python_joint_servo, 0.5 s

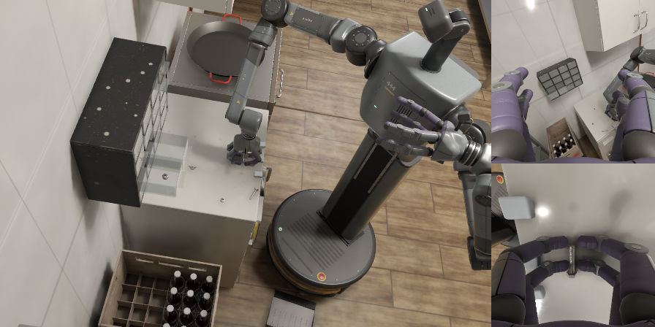R joints 59 79 -106 104 -110 45 -106, 389 -366 845, 3 3 -100, 76 -66 1, 12, tips 22 -15 156, 22 15 156, -22 17 154, -22 -17 154. L joints 25 50 19 133 -65 66 -122, 404 109 1633, 38 -92 -7, -88 -33 -34, 151, tips 22 88 176, 22 -88 176, -22 -88 176, -22 88 176. Torso joints 849. Camera 1226 370 2448, -43 -37 -82, -78 62 13
right.servo_j([1.029, 1.387, -1.842, 1.813, -1.926, 0.787, -1.851])
right.gripper.move(0.012)
right.move_thumb(0.022, -0.015, 0.156)
right.move_index(0.022, 0.015, 0.156)
right.move_middle(-0.022, 0.017, 0.154)
right.move_ring(-0.022, -0.017, 0.154)
left.servo_j([0.439, 0.866, 0.335, 2.321, -1.140, 1.147, -2.131])
left.gripper.move(0.151)
left.move_thumb(0.022, 0.088, 0.176)
left.move_index(0.022, -0.088, 0.176)
left.move_middle(-0.022, -0.088, 0.176)
left.move_ring(-0.022, 0.088, 0.176)
torso.move(0.849)

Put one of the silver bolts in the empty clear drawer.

right.servo_j([1.022, 1.383, -1.847, 1.801, -1.921, 0.768, -1.859])
right.gripper.move(0.000)
right.move_thumb(0.022, -0.009, 0.156)
right.move_index(0.022, 0.006, 0.156)
right.move_middle(-0.022, 0.011, 0.156)
right.move_ring(-0.022, -0.012, 0.156)
left.servo_j([0.446, 0.871, 0.327, 2.318, -1.141, 1.143, -2.130])
